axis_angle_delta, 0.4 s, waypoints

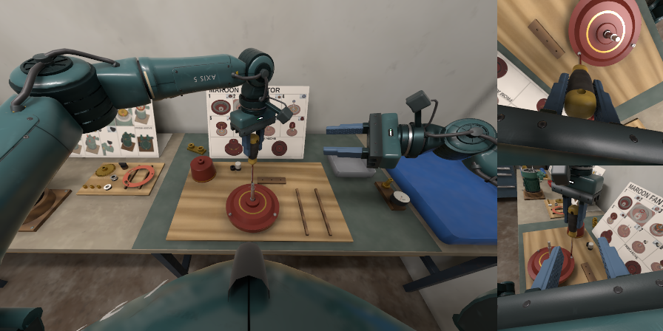R 443 -190 1091, 38 88 -28, 90 -29 32, 50. L 502 -12 1019, 0 0 -100, -61 79 1, 32. Base. Head 0 45. Camera 111 0 1336, 71 0 -70, 0 -100 0

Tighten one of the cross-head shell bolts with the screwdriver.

right position: 0.0 0.0 0.0
left position: 0.0 -0.1 0.0; rotation: 0.00 0.00 1.00 51.1; gripper: 1.8
base: 0.0 0.0 0.0
